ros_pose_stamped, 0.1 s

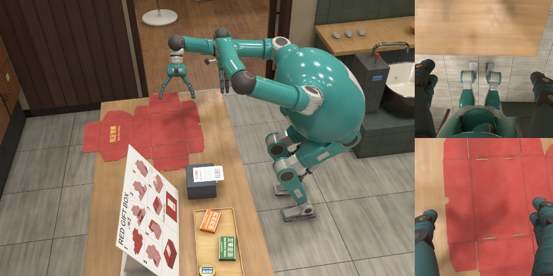R 659 68 140, 8 50 -86, 100 -1 9, 126, tips 0 -75 146, 12 74 147, -12 74 147. L 439 -6 146, 0 0 -100, 0 -100 0, 126, tips 0 75 145, 12 -74 147, -12 -74 147. Base. Camera 642 1631 1218, -5 -76 -65, -99 10 -4
right_pose: {position: {x: 0.6590, y: 0.0679, z: 0.1401}, orientation: {x: -0.676, y: -0.689, z: -0.214, w: 0.149}}
right_gripper: {position: 0.1261}
right_thumb: {thumb_x: 0.0000, thumb_y: -0.0749, thumb_z: 0.1456}
right_index: {index_x: 0.0115, index_y: 0.0737, index_z: 0.1467}
right_middle: {middle_x: -0.0115, middle_y: 0.0737, middle_z: 0.1467}
left_pose: {position: {x: 0.4393, y: -0.0062, z: 0.1457}, orientation: {x: 1.000, y: 0.000, z: 0.000, w: 0.000}}
left_gripper: {position: 0.1261}
left_thumb: {thumb_x: 0.0000, thumb_y: 0.0751, thumb_z: 0.1454}
left_index: {index_x: 0.0115, index_y: -0.0740, index_z: 0.1466}
left_middle: {middle_x: -0.0115, middle_y: -0.0740, middle_z: 0.1466}
base: {forward: 0.0000, left: 0.0000, turn_left: 0.000}

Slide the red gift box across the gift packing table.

right_pose: {position: {x: 0.6562, y: 0.0753, z: 0.1352}, orientation: {x: -0.677, y: -0.687, z: -0.205, w: 0.162}}
right_index: {index_x: 0.0115, index_y: 0.0736, index_z: 0.1468}
right_middle: {middle_x: -0.0115, middle_y: 0.0736, middle_z: 0.1468}
left_pose: {position: {x: 0.4394, y: -0.0064, z: 0.1458}, orientation: {x: 1.000, y: 0.000, z: 0.000, w: 0.000}}
base: {forward: 0.0000, left: 0.0001, turn_left: 0.000}
